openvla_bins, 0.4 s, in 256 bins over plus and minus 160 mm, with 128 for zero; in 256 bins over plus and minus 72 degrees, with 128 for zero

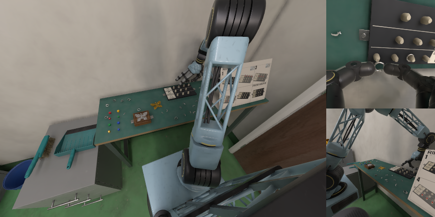R 228 -233 933, -21 61 77, -92 15 -37, 14, tips 0 -22 157, 30 111 167, 0 15 160, -30 112 167. Camera 625, 0 -64 -77

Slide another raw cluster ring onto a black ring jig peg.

128 137 142 128 128 128 19 128 127 129 128 132 125 128 128 128 128 132 125
